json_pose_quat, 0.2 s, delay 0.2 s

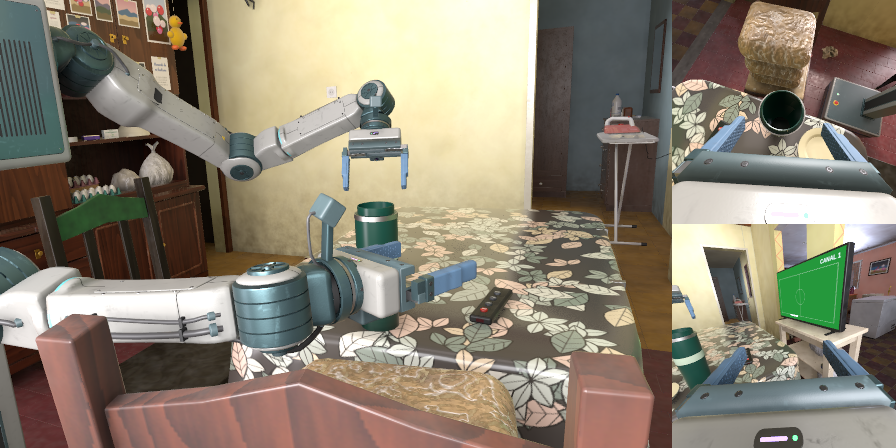R 785 93 273, 50 87 0, 87 -50 0, 110. L 573 508 300, 15 -55 -82, -97 -26 0, 110. Camera 927 -467 454, -41 89 -22, 91 41 -6
{"right": {"position": [0.785, 0.093, 0.273], "rotation": [0.353, -0.612, -0.355, -0.612], "gripper": 0.110}, "left": {"position": [0.573, 0.508, 0.300], "rotation": [0.182, 0.756, -0.581, 0.239], "gripper": 0.110}}

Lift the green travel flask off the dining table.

{"left": {"position": [0.586, 0.481, 0.257]}}
